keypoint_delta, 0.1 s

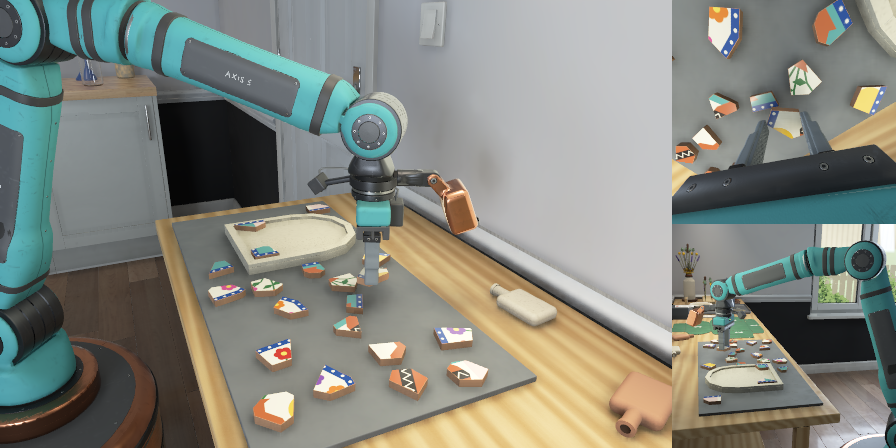R 54 362 706, 0 100 0, 5 0 100, 45. Camera 1204, 0 38 93, 100 0 0

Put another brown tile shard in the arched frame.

R463488535515501506485501495
